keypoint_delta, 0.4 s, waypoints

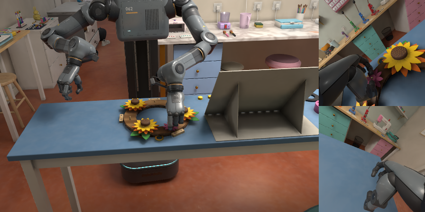R -385 519 1005, 1 100 -1, -43 -1 -90, 26, tips 17 17 107, 27 76 109, 6 43 75, -13 40 67. L 39 581 853, 0 100 0, -6 0 100, 6, tips 17 -30 107, 25 -61 108, 6 -45 63, -14 -42 57. Base. Camera 603, -1 49 87, 100 2 0

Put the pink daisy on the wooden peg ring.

R500500500503500504499500496t500500500i500500500m500500500r500500499 L500506499501499493501499506t501497499i500503499m500500500r500500500 B500500500
